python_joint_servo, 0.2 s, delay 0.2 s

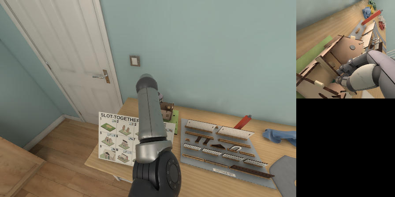R joints -42 122 129 54 -25 -74 121, 153 -672 140, 6 1 -100, -100 4 -6, 0, tips 12 33 104, 20 44 106, 4 45 105, -9 36 47. Torso joints 794. Base. Head -75 40. Camera 73 -85 677, 20 -74 -64, -96 -27 0
arm.servo_j([-0.731, 2.121, 2.247, 0.950, -0.436, -1.290, 2.111])
arm.gripper.move(0.000)
arm.move_thumb(0.012, 0.033, 0.104)
arm.move_index(0.020, 0.044, 0.106)
arm.move_middle(0.004, 0.045, 0.105)
arm.move_ring(-0.009, 0.036, 0.047)
torso.move(0.794)
base.move(0.000, 0.000, 0.000)
head.move(-1.301, 0.698)

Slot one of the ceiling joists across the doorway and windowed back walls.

arm.servo_j([-0.782, 2.106, 2.290, 0.924, -0.446, -1.302, 2.122])
arm.move_thumb(0.015, 0.050, 0.098)
arm.move_index(0.017, 0.033, 0.101)
arm.move_middle(0.004, 0.038, 0.102)
arm.move_ring(-0.009, 0.035, 0.047)
head.move(-1.299, 0.699)
